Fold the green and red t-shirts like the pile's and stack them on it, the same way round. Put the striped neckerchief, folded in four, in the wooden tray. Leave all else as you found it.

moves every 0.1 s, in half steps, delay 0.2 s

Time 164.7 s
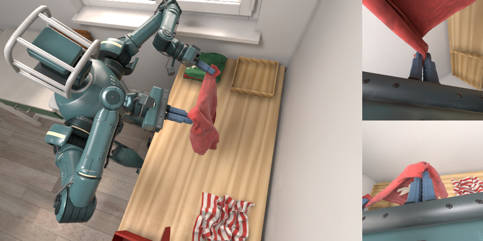C564 R487632310588547488484506402003e408636256 L506661371578552465472579555005e463657462

R512494486501506496500 L518506503
R529492483e502496504 L533506498503496500500
R548492480 L552508495
R562490477499506494500 L566506492504498498500
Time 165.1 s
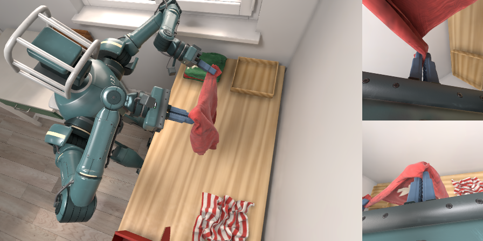C564 R488631310588546488483506402003e408636256 L508661371578552466472579554005e464657462

R573492475497506493500 L579506492
R582494474499506492500 L586506489504498498500e515500474
R583496472 L588508488505498496500
R584494471499506492500 L588508488
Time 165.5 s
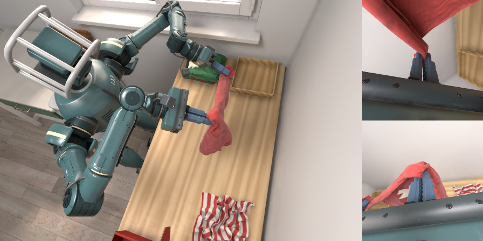C564 R502630308589544487482506402003e413636259 L521661368579551466473579555005e466658458

R587494470 L591510488504498498500
R589498467497504493500 L596512489502498497500
R595506461497504493500 L602516486502498497500
R599510459499504492500 L605524485501498496500
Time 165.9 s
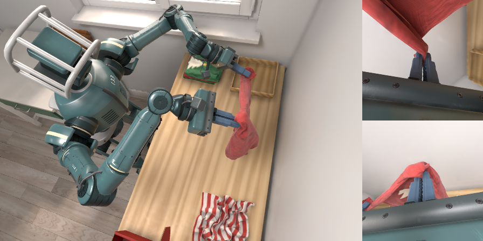C564 R520630304590541485481506402003e420638265 L539661364580550467474579556005e470658451

R592516462499504492500 L598530488502498494500
R573522468 L581536496
R541530480500504497500 L547542506
R510542492500504503500 L517554517504498505500
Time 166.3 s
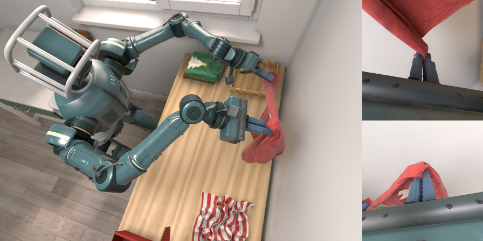C564 R540634299591538485481506402003e428642275 L559665359582547466477580556005e474660440

R483558503501504508500 L492568529506498509500
R465572508504504512500e490518466 L477580537506498512500
R458574512504504512500e486516464 L469582537505498513500
R456568514504504512500e487514469 L468574536505498513500
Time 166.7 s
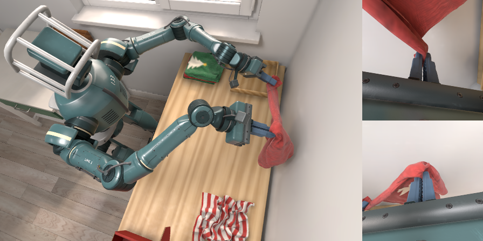C564 R541645302590542486481507402003e431647276 L561675362580550467475578557005e475664440

R455564512504504512500 L466568535504498512500
R454562514504504512500 L465568536504498512500
R451562515504504512500 L463564535505498511500
R448562515504504512500 L462562537505498511500
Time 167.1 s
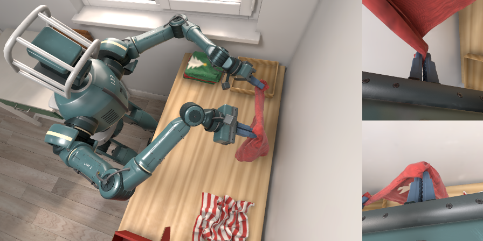C564 R532660307585550487480508402003e429650270 L553688368576557467469575558005e473668448

R445560516505504511500 L460560536504500512500
R444560517505504511500 L458562536504500512500
R444558517504504512500 L456558535504500512500
R443558519504504512500 L457558534504498512500
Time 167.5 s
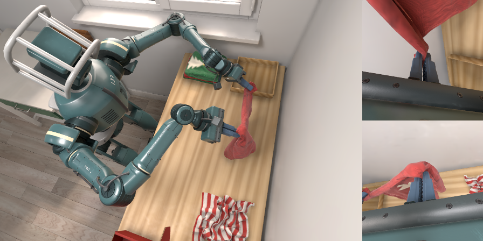C564 R521673313581558489479510403003e428654266 L545699374571562467464572559004e469672457

R442558520504504512500e496510492 L457556534504498512500e477504530
R442558520504504512500 L456556532505500511500
R442558520501504513500 L457552531505500511500
R442562520502504514500 L455554530504500512500
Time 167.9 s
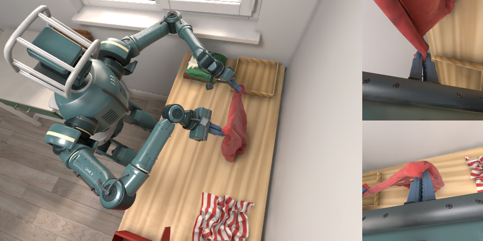C564 R510685320575565490478511403003e427657264 L535709380566568467459569560004e464674464

R444562522502504514500 L456554528504500512500
R445562520504502515500 L457554526505500513500
R446564521505502518500 L458554525504500515500
R446566521503502519500 L458554525504500515500
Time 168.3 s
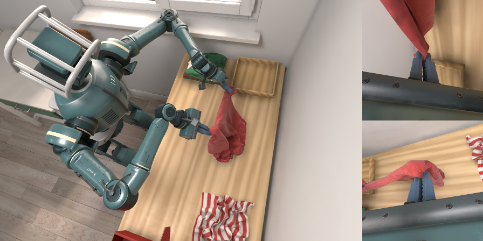C564 R498698326569572491476511404003e427661264 L526719385560573468455564562004e459676470

R445566523503502519500e507518507 L458554525504500515500
R445566523505502521500 L460554523506500516500
R445568523504502522500 L458554522506500516500
R445568523504502522500 L458552522504500515500
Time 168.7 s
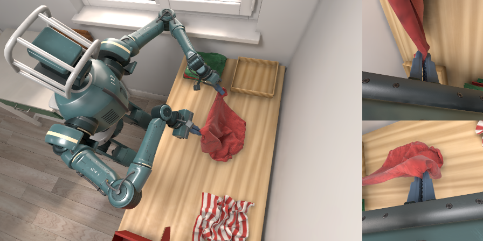C564 R487711332559581494474511404003e429666265 L517730390552580469449558564004e455678474

R445568523504500522500 L458552522503500517500
R444566524505500521500 L457550519503500517500
R444566524505500521500 L459548517506502516500
R442566523504500522500 L457544519504502515500
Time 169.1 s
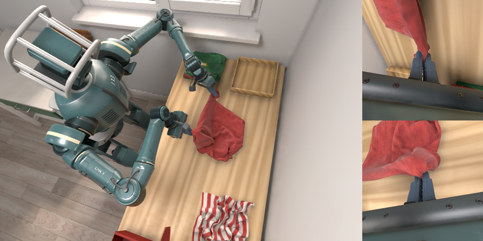C564 R476725337546589496471511405003e431672267 L508740395543586471444550565004e452679477

R441562525504500522500 L456540518503500517500
R443558526505502521500 L455536515504500515500
R440558527505502521500 L455534515504502515500
R440556527506500519500e501532513 L456530514504502515500
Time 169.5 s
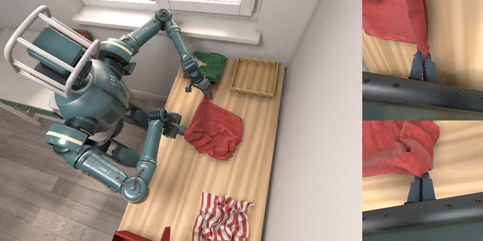C564 R464738343532595500470510405003e432680270 L499748398533590473439542567004e449681479

R437552527505498518500 L454524510504502515500
R437548527505498518500 L454522507506500516500
R442542523506500516500 L459518506504500515500
R452534520505500513500 L464514502504502512500
